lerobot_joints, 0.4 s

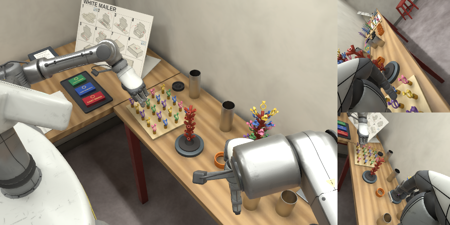R joints 79 95 -47 133 -72 64 -161, 389 -195 388, 0 0 -100, 71 70 0, 104, tips 9 -10 133, 25 112 135, 7 113 135, -11 113 131. L joints 16 71 -12 112 104 -70 -66, 536 387 113, 23 -4 -97, -1 100 -5, 15, tips 15 -28 134, 16 -73 135, 7 -47 81, -11 -43 71. Torso joints 721. Base. Camera 69 -405 960, 43 56 -71, 77 -64 -3
{"right_j1.pos": 78.7, "right_j2.pos": 94.9, "right_j3.pos": -47.0, "right_j4.pos": 133.2, "right_j5.pos": -71.5, "right_j6.pos": 64.3, "right_j7.pos": -161.0, "right_grip.pos": 100, "right_thumb_x.pos": 8.8, "right_thumb_y.pos": -10.0, "right_thumb_z.pos": 133.1, "right_index_x.pos": 24.9, "right_index_y.pos": 112.3, "right_index_z.pos": 134.9, "right_middle_x.pos": 6.5, "right_middle_y.pos": 112.7, "right_middle_z.pos": 135.3, "right_ring_x.pos": -11.4, "right_ring_y.pos": 113.1, "right_ring_z.pos": 131.3, "left_j1.pos": 15.7, "left_j2.pos": 70.9, "left_j3.pos": -12.1, "left_j4.pos": 112.1, "left_j5.pos": 103.7, "left_j6.pos": -69.6, "left_j7.pos": -66.3, "left_grip.pos": 15, "left_thumb_x.pos": 14.9, "left_thumb_y.pos": -28.4, "left_thumb_z.pos": 133.8, "left_index_x.pos": 16.5, "left_index_y.pos": -72.5, "left_index_z.pos": 135.3, "left_middle_x.pos": 7.1, "left_middle_y.pos": -46.9, "left_middle_z.pos": 80.5, "left_ring_x.pos": -10.9, "left_ring_y.pos": -43.3, "left_ring_z.pos": 71.5, "t1.pos": 720.9, "forward.pos": 0.0, "left.pos": 0.0, "turn_left.pos": 0.0}

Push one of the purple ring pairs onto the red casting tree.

{"right_j1.pos": 78.8, "right_j2.pos": 95.0, "right_j3.pos": -46.9, "right_j4.pos": 133.2, "right_j5.pos": -71.4, "right_j6.pos": 64.3, "right_j7.pos": -160.9, "right_grip.pos": 100, "right_thumb_x.pos": 8.8, "right_thumb_y.pos": -9.9, "right_thumb_z.pos": 133.1, "right_index_x.pos": 24.9, "right_index_y.pos": 112.2, "right_index_z.pos": 134.9, "right_middle_x.pos": 6.5, "right_middle_y.pos": 112.7, "right_middle_z.pos": 135.4, "right_ring_x.pos": -11.4, "right_ring_y.pos": 113.0, "right_ring_z.pos": 131.4, "left_j1.pos": 20.1, "left_j2.pos": 67.3, "left_j3.pos": -16.6, "left_j4.pos": 106.6, "left_j5.pos": 104.5, "left_j6.pos": -75.8, "left_j7.pos": -74.1, "left_grip.pos": 15, "left_thumb_x.pos": 14.6, "left_thumb_y.pos": -27.6, "left_thumb_z.pos": 134.1, "left_index_x.pos": 16.6, "left_index_y.pos": -73.1, "left_index_z.pos": 135.3, "left_middle_x.pos": 7.0, "left_middle_y.pos": -46.9, "left_middle_z.pos": 80.8, "left_ring_x.pos": -11.3, "left_ring_y.pos": -43.2, "left_ring_z.pos": 71.2, "t1.pos": 720.9, "forward.pos": 0.0, "left.pos": 0.0, "turn_left.pos": 0.0}
